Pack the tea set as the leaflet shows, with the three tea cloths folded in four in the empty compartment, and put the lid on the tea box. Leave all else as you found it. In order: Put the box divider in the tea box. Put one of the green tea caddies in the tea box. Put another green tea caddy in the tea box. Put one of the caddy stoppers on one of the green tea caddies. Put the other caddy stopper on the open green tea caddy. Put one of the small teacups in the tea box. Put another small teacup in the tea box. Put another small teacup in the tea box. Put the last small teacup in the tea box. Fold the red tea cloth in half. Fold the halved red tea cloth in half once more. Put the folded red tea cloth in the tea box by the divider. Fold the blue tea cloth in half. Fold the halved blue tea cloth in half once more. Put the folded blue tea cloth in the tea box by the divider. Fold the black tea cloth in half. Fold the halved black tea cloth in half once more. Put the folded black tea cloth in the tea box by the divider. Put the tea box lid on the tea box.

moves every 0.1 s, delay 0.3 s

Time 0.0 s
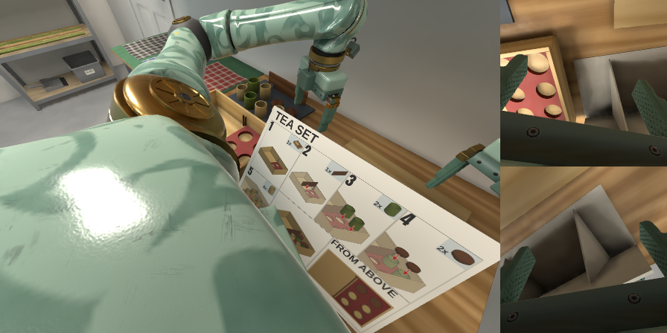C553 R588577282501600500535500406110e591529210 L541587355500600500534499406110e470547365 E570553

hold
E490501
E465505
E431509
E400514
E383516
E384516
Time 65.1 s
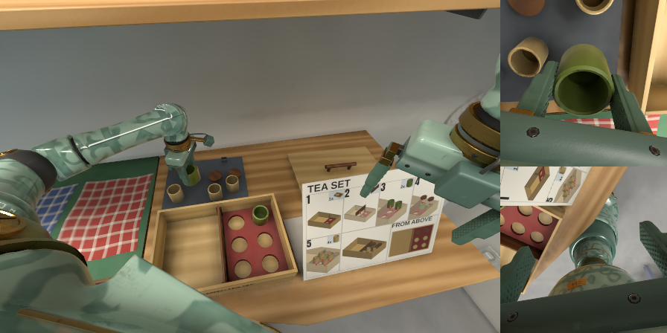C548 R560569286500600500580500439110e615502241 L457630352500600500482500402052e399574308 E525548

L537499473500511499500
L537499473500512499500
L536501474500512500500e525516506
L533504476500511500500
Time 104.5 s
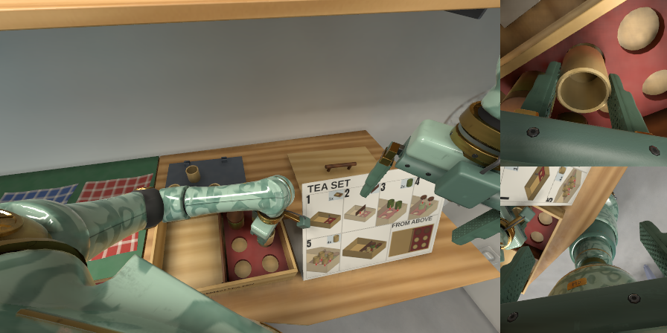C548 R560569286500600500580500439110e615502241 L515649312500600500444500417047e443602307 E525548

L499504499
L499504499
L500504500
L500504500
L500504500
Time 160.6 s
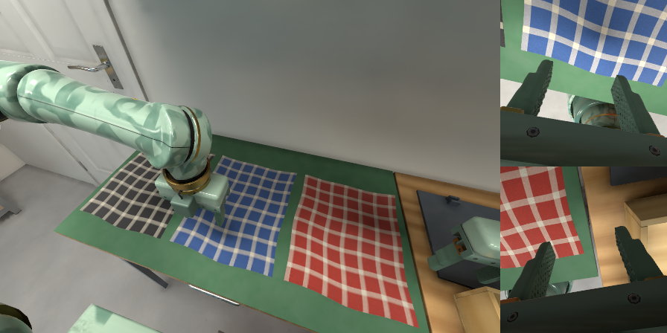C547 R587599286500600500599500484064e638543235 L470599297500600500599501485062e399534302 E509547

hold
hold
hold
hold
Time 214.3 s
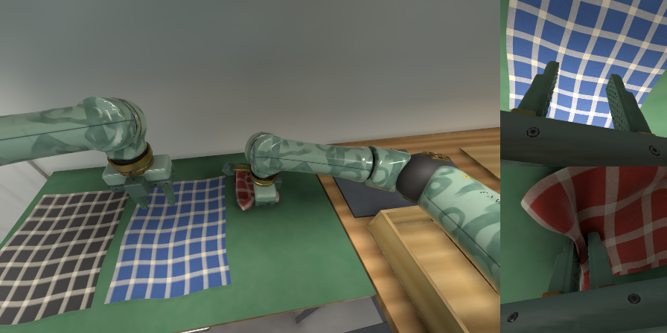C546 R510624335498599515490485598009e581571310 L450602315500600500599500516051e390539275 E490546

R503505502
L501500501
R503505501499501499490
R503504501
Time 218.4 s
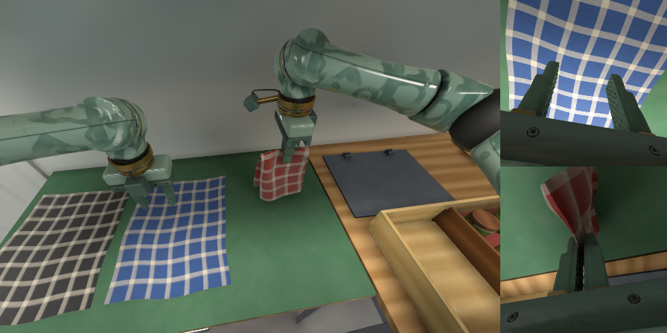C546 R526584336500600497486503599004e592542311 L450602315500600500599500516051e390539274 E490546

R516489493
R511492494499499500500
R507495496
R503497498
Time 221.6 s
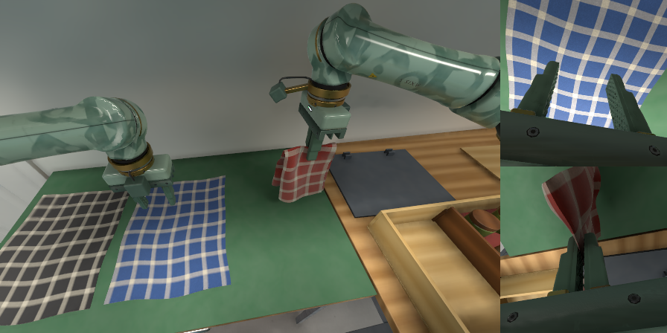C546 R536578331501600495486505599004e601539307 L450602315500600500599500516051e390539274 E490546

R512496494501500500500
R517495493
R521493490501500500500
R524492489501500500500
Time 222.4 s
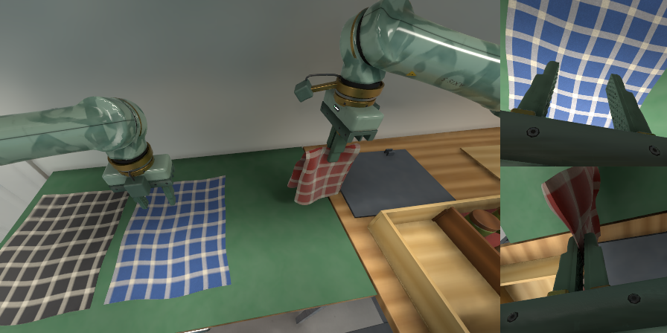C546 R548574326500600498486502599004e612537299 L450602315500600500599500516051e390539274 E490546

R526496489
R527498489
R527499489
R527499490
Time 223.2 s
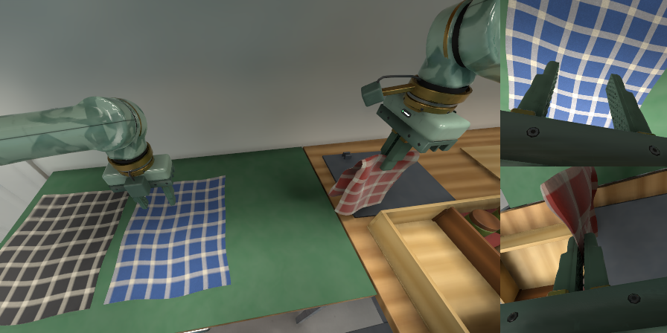C546 R570572317499600500486500599004e629538280 L450602314500600500599500516051e390539274 E490546

R528499490
R528499489
R527499489
R526500490
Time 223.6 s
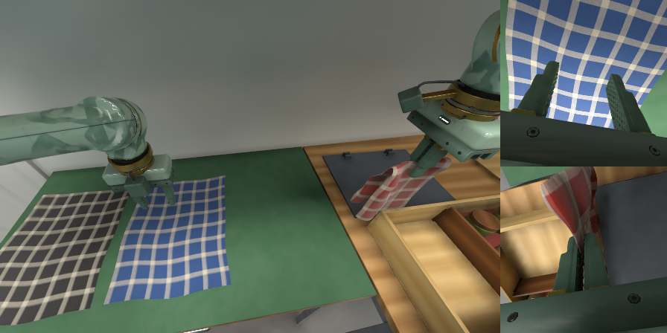C546 R582572313500600501486499599004e635539268 L450602315500600500599500516051e390539274 E490546

R525500491
R523501491
R520501492
R518502493
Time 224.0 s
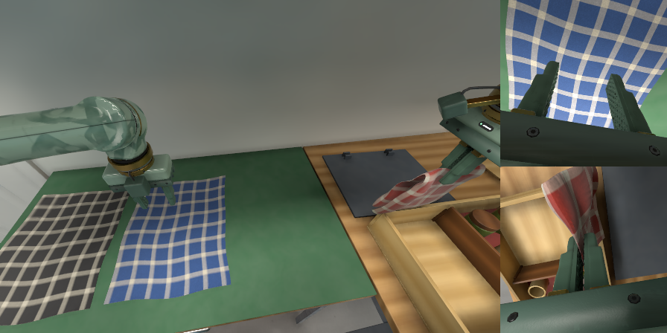C546 R593572309500600501486499599004e639540257 L450602315500600500599500516051e390539274 E490546

R517502494
R516503494
R514504495
R512506495
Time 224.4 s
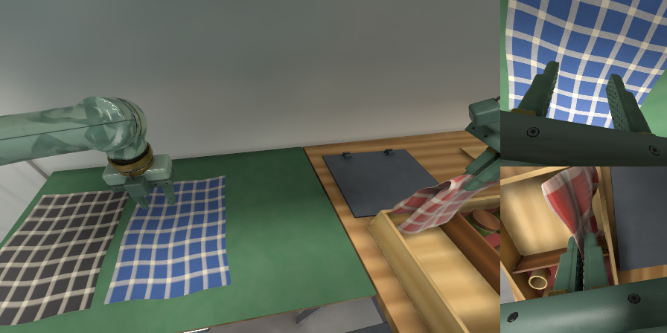C546 R601573306500600501486499599004e640541249 L450602315500600500599500516051e390539274 E490546

R509509497
R505513498
R502515499
R501516499
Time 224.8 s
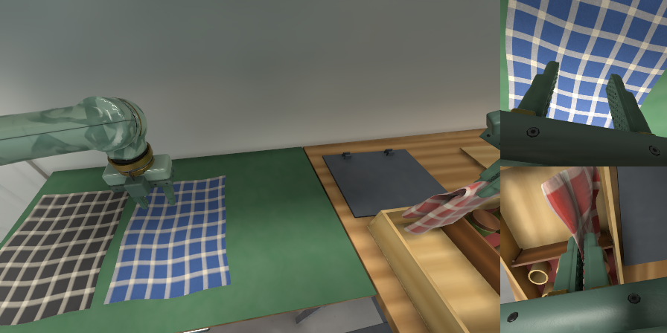C546 R606576304500600501486499599004e641542244 L450602315500600500599500516051e390539274 E490546

R500516499
R500516499500500500500
R500515499
R500513500499500500500
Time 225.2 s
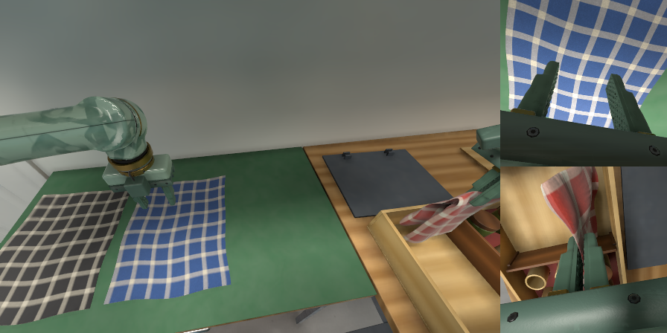C546 R607583304500600501486499599004e641543242 L450602315500600500599500516051e390539274 E490546

R500509500
R500505500
R500502499
hold
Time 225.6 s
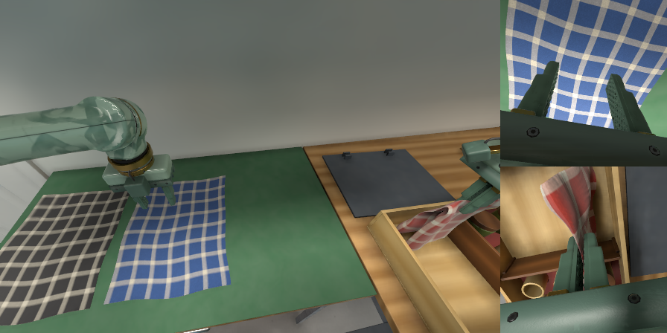C546 R606589304500600499486501599004e641543241 L450602315500600500599500516051e390539274 E490546

hold
hold
hold
hold
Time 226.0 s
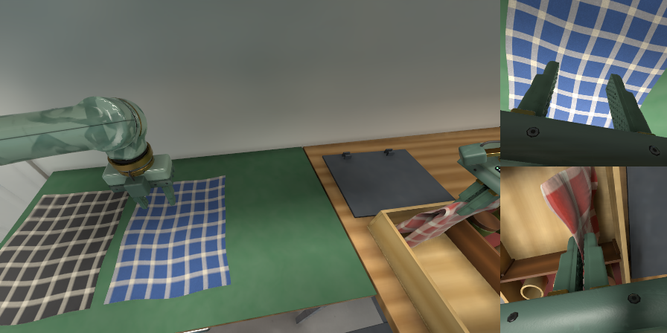C546 R606589304500600500486500599004e641543241 L450602315500600500599500516051e390539274 E490546

hold
hold
hold
hold
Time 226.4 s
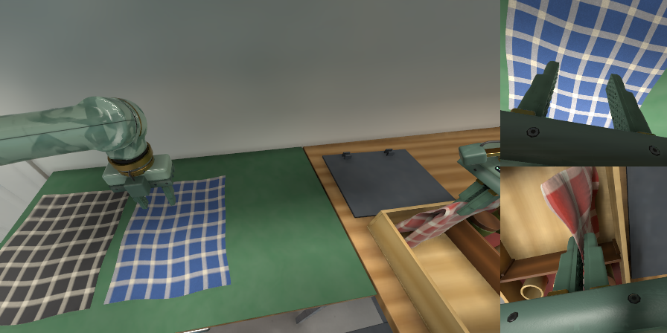C546 R607589304500600500486500599004e641543241 L450602315500600500599500516051e390539274 E490546

hold
hold
hold
hold
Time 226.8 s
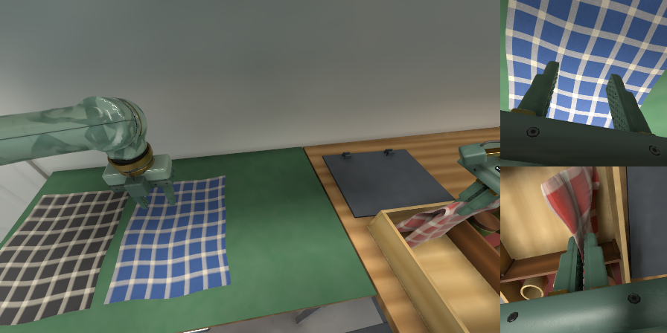C546 R607589304500600500486500599004e641543241 L450602315500600500599500516051e390539274 E490546

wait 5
R500501499
R500503498
R500506496501500500500e501505493
R501508494
R501510492502500500500
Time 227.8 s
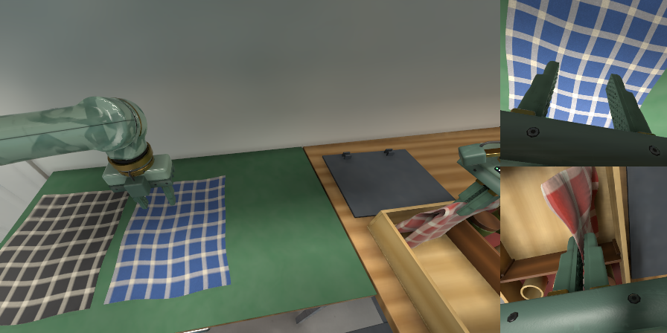C546 R607590304500600500486500599004e641543241 L450602315500600500599500516051e390539274 E490546

R501513491
R502513490502500500500
R502513489502500500500
R502512488503500500500
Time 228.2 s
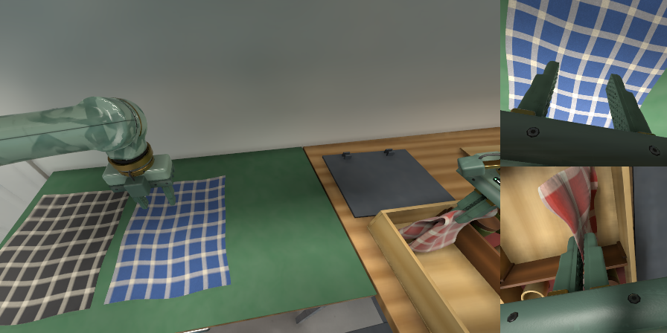C546 R607595301500600502486498599004e641545236 L450602315500600500599500516051e390539274 E490546

R502512487503500500500
R502512487e497510481
R502512487502500501500e496510480
R502512488502500501500
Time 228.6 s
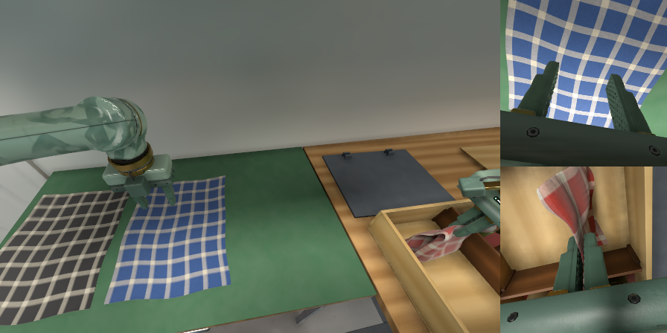C546 R608600296500600506486494599004e640547228 L450602315500600500599500516051e390539274 E490546

R502512487503500500500
R502513487503500500500
R502512488
R502512488502500500500
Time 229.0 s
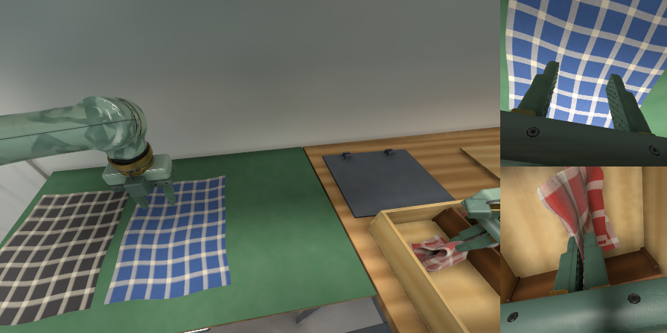C546 R608606291499600509486491599004e638550220 L450602315500600500599500516051e390539274 E490546

R501511488503500500500e491511480
R502510489
R502510490502500500500
R502510490502500500500
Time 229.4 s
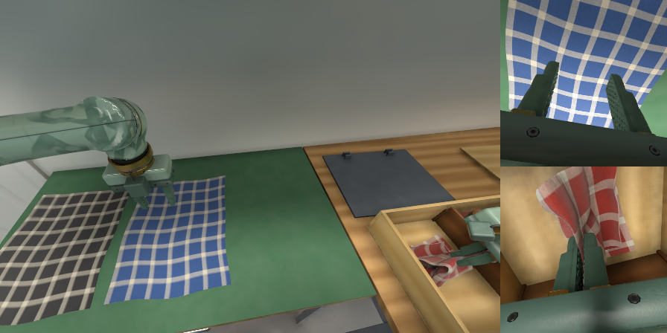C546 R609611286498599512486488598004e635553212 L450602314500600500599500516051e390539274 E490546

R501509490502500500500
R501508490502500501500
R501509490503500501500
R501508491e492499485
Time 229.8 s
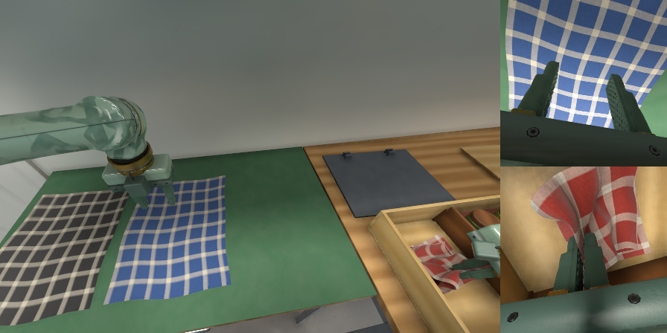C546 R610615282498599515486485598004e632556205 L450601314500600500599500516051e390539274 E490546

R501506492502500500500e494496490
R501504495e497495492
R501503497e499495497
Re501495500
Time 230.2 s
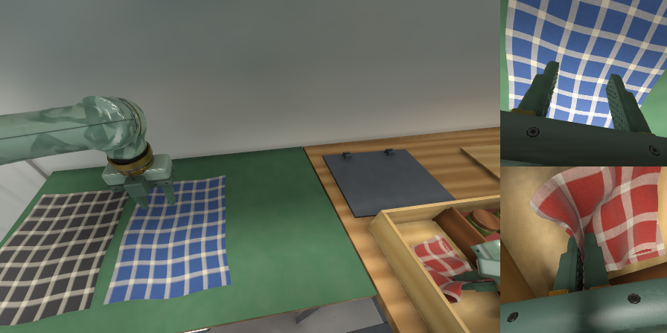C546 R610618279497598518486482597004e628557198 L450601314500600500599500516051e390539274 E490546

hold
R500500499
hold
hold
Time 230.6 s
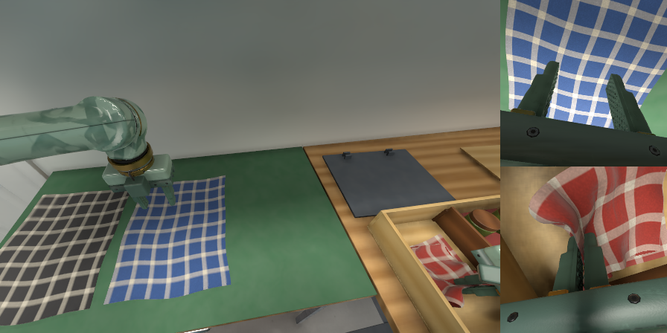C546 R610619278497598519487481597004e628555198 L450602314500600500599500516051e390539274 E490546

R500500500500500500509
hold
R500499499500500500510e502492501
R500499497499500500506e503488502
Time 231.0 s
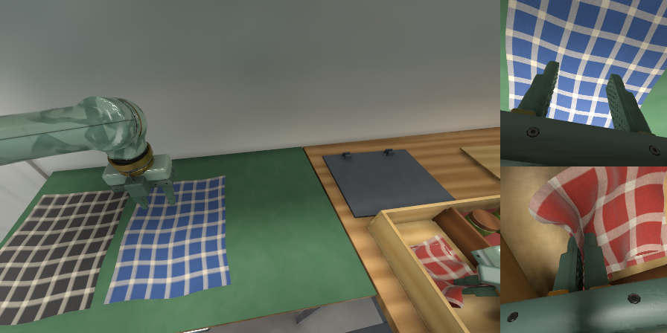C546 R610620278497598519487481597006e628555198 L450602315500600500599500516051e390539274 E490546

R500498496498500500506e504486503
R501498495497500499500
R501498493496499499509
R501498492494500499500
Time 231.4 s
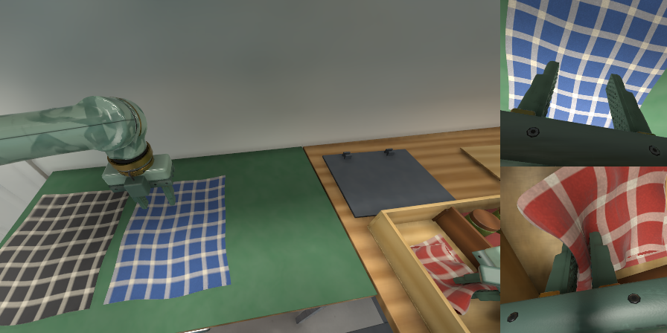C546 R610619277497598517487483598020e629551198 L450601314500600500599500516051e390539274 E490546

R501497492493500499503
R501495492492500499500
R501493491490500499500
R501490492489500499500
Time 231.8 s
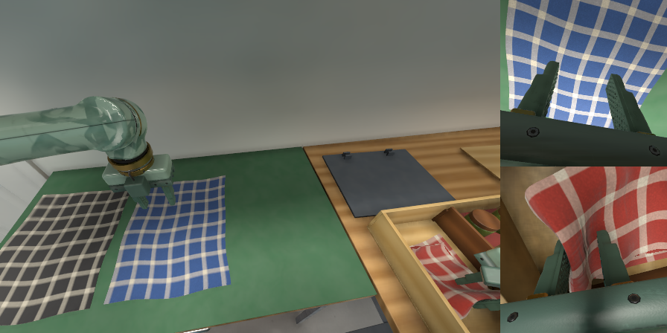C546 R611618274499600509486491599032e631547201 L450601314500600500599500516051e390539274 E490546

R501488494489500499500e509487519
R500486497490500499500e508490520
R499484500492500499504
R498482505494500499500
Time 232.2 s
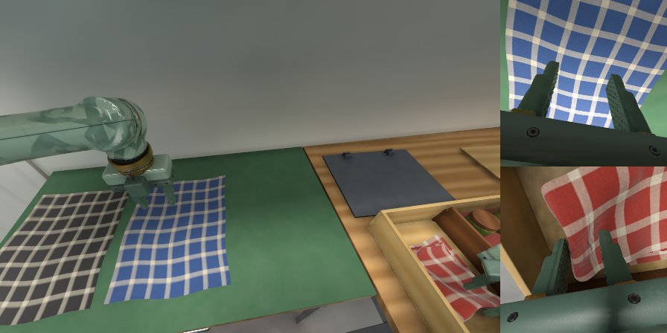C546 R611615271501600494486506599032e635541208 L450602315500600500599500516051e390539274 E490546

R496482510496500499507
R493483515
R490484519501500501500
R487485523502500501500
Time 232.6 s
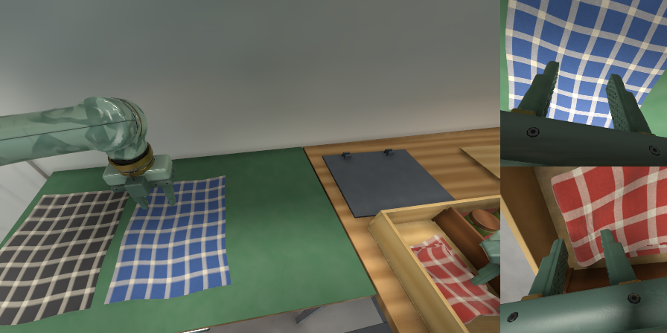C546 R611607273502599485486515598039e637537216 L450602315500600500599500516051e390539274 E490546

R485486525503500501505e505504527
R483488527504501501500e505506527
R481489526504502500500e504506530
R476491524504504500500
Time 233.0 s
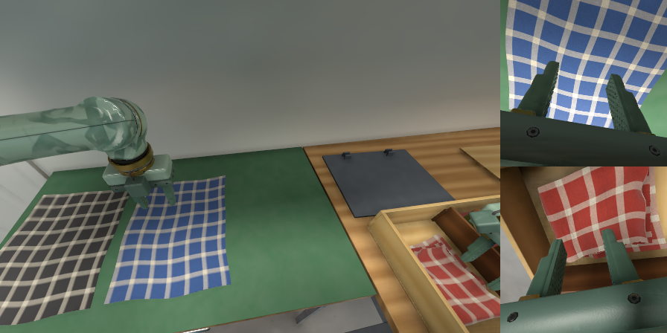C546 R606601282502599487486513598044e640536226 L450602315500600500599500516051e390539274 E490546

R471494522504506500504
R465497519504508501500
R460498517503510501500
R458499516503512500500
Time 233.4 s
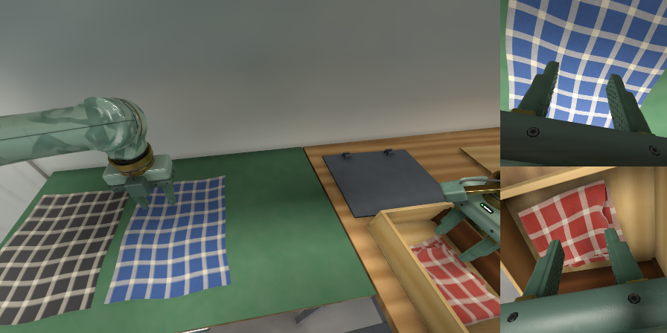C546 R596597292501600493491507599048e641539240 L450602315500600500599500516051e390539274 E490546

R458500516503513500504
R462500514503511500500
R468500512503509501500
R477499508502507501500
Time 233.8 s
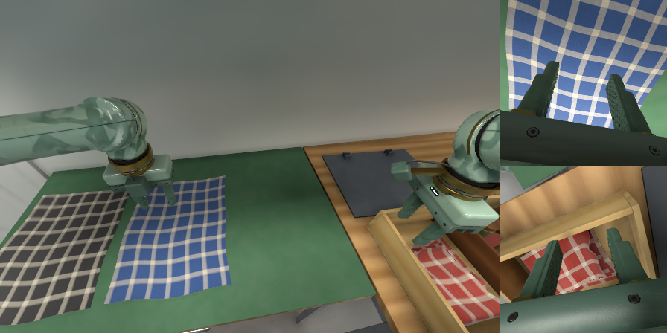C546 R579597299501600497508503600052e638543260 L450602315500600500599500516051e390539274 E490546

R485499505502505500500
R493500502501502500500
hold
hold
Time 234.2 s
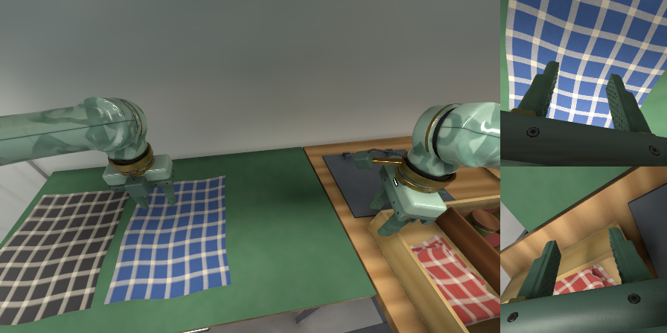C546 R569597303501600500518500598052e633546272 L450602315500600500599500516051e390539274 E490546

hold
R495500499500502500500 L500500501
R488500498500504500500 L500501502
R477502496500507500500 L500502505
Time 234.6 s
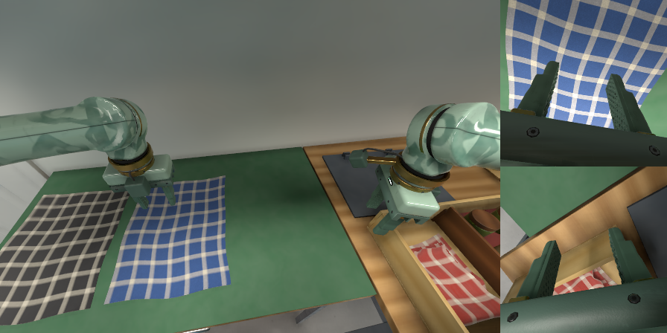C546 R568597303500600500518500598052e633546272 L450602315500600500599500516051e390539274 E490546

R467503494500511500500 L499502508
R458504492500514500500 L499503510
R453504491500516501500e465502544 L499504510
R450504491500517501500 L500504511
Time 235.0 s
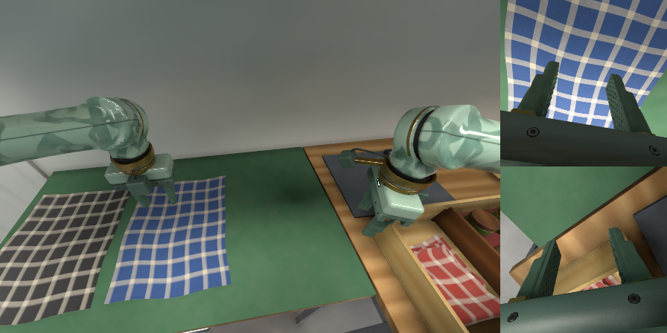C546 R559598302501600500529500596052e628548281 L450602317500600500599500516051e391539275 E490546

R450504491500517500500 L500504511
R450504491500516500500 L500504511
R450504490500516501500 L500504511
R450504490500517501500 L500504511
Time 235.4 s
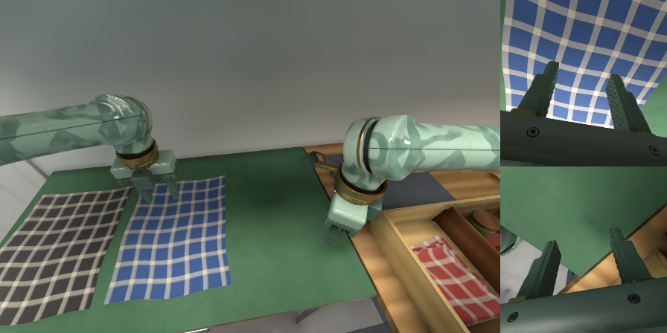C546 R539599298501600501550499586052e611548300 L450604321500600500599500516051e393541277 E490546

R450504491500517501500e446500523 L500504511
R450504491499517501500e446501518 L499504511
R450505490499517501500e446500513 L500503511
R450505491500517501500e446498509 L500503511
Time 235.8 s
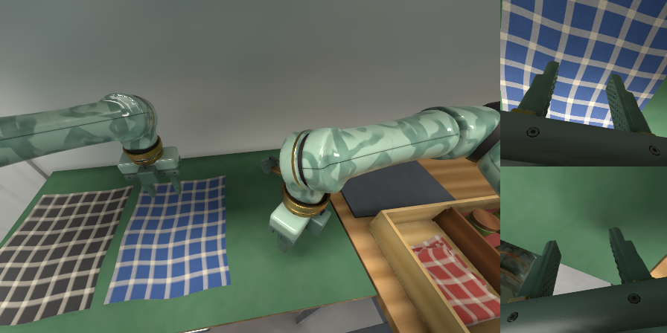C546 R518602295501600501570499572052e588547313 L450606326500600500599500516051e396543279 E490546

R450504491500516501500e448498505 L500504511501499500500
R451505491500516501500e450500501 L500505511
R452507491500516501500e453502498 L500505512
R453510491500515501500e453505494 L500507512500500500500
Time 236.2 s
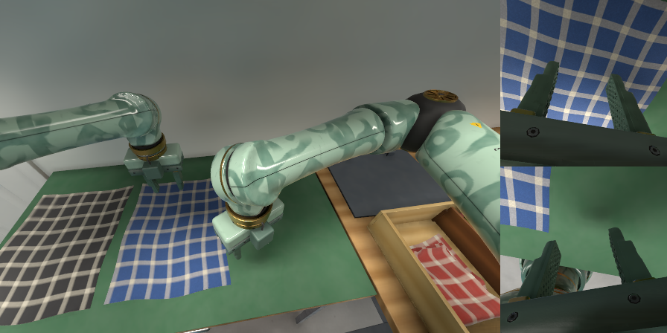C546 R498604291501600500585499553052e564546317 L450608331500600500599500516051e398544281 E490546

R454513491500513501500e456508492 L500509511
R455515492500512501500e459510489 L500510511
R457516492500511501500e462512487 L500510510
R462515492500510501500 L500509509
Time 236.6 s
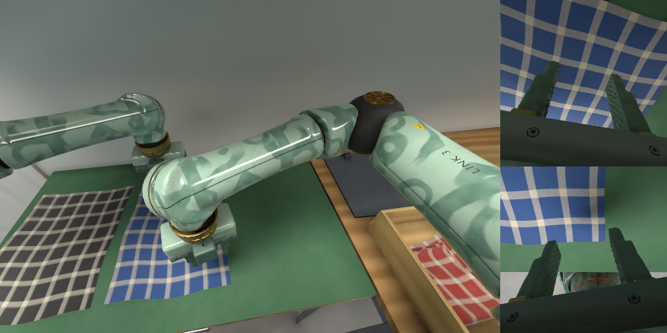C546 R478608287501600500594499534052e544548314 L449611337500600500599500517051e402547283 E490546

R467513494500509501500 L500509508
R476510496500507501500 L500506506
R485506497500504501500 L500503504
R493502499 L500501501
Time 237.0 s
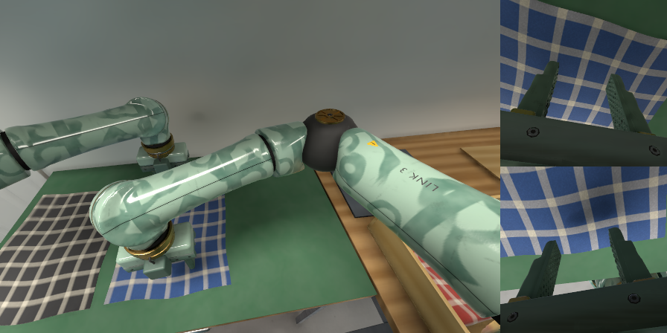C546 R462615284501600500598499519052e528552308 L449615341500600500599500516051e405550285 E490546

hold
hold
hold
R501502500 L500502500
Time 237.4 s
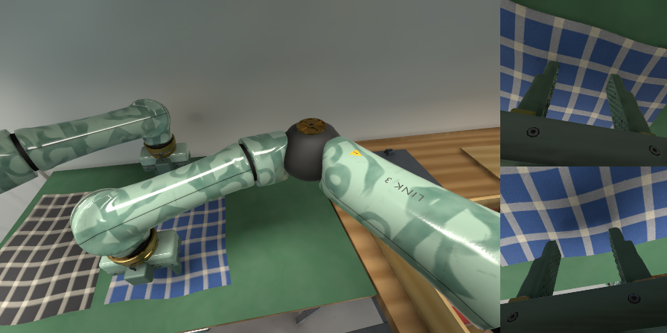C546 R458616283501600500599499516052e525553306 L449616342500600500599500517051e406550285 E490546

R501505500 L500505500
R500508500 L501509500
R500511499 L501512500
R500513499500500501500 L501513499
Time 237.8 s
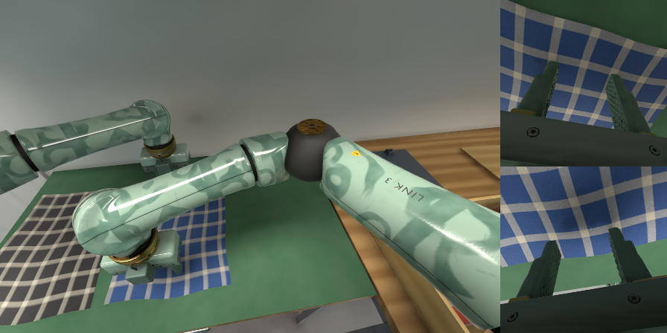C546 R458617284500600500599500516052e525553307 L449618342500600500599500517051e406551285 E490546

R501513500 L501513499
R501511500 L500511500
R500508500 L500508500
R500505499 L500505500
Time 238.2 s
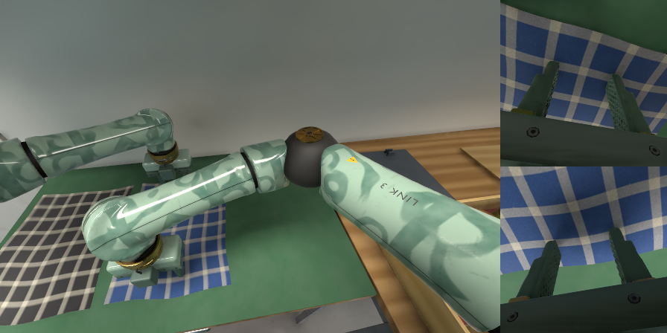C546 R458623284500600500599500516052e526557306 L450623342500600500599500517051e407554285 E490546

R500503499 L500504499
R500502499
L500502499
R500501500
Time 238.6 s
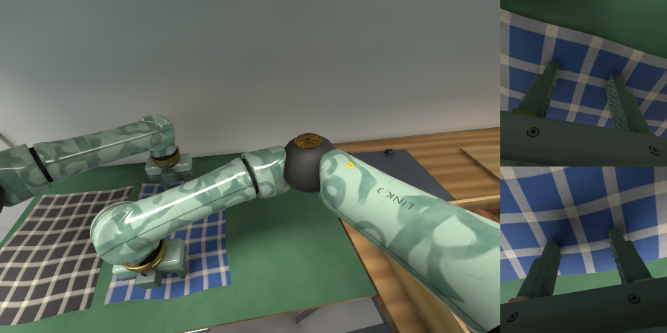C546 R458625284500600500599500516052e526559306 L449626342500600500599500517051e407556285 E490546

hold
hold
R500501500500500500494 L500502499500501500495
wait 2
L500502499499500501500
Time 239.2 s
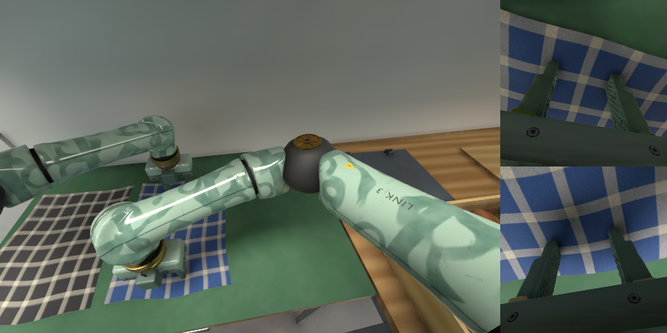C546 R458625284500600500599500516052e525559306 L449626342500600501599500516048e407556285 E490546

R500501499499500501494 L500502499499500501493
hold
hold
hold
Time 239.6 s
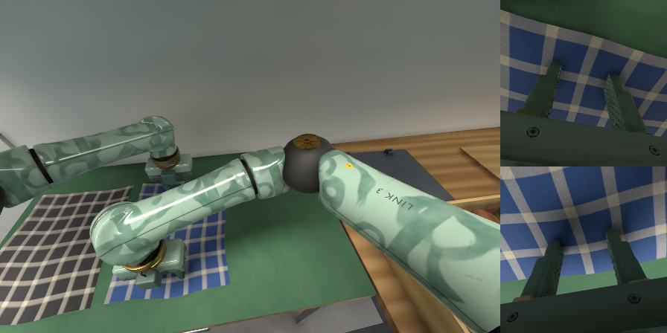C546 R458625284500600500599500516040e525559306 L450626342500600500599500516039e407556285 E490546

R500501500500500500494 L499502499500500500494
hold
hold
hold
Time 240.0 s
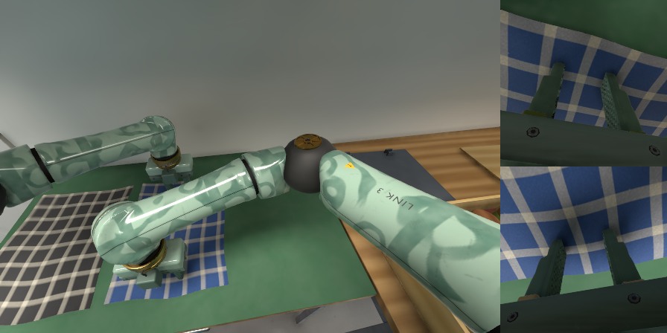C546 R458625284500600500599500516034e525559306 L450626342500600500599500516034e407556285 E490546

R499501499500500501493 L499502499499500501494
hold
hold
L498502499500500500500
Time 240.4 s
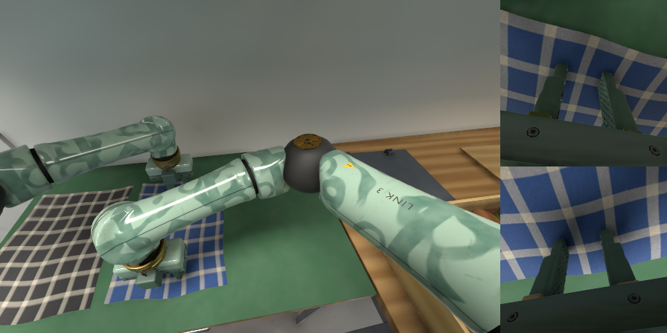C546 R458625284500600500599500516028e525559306 L450626342500600500599500516028e407556285 E490546

R499501499500500500494 L498502499500500500493
hold
hold
R500501500
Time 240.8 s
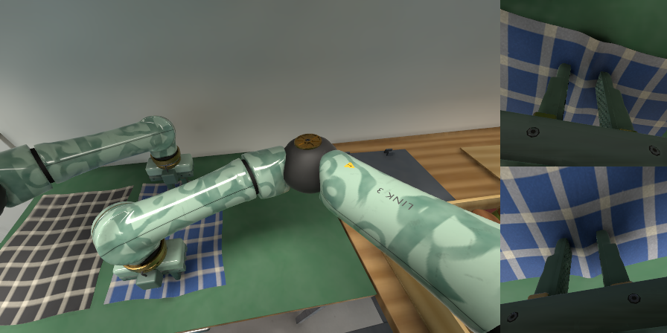C546 R458625284500600500599500516022e525559306 L450626342500600500599500516022e407556285 E490546

R500501500499500501494 L499502500500500501494
hold
R500501500500500500500
hold
R500501499500500500494 L499502499500500500494
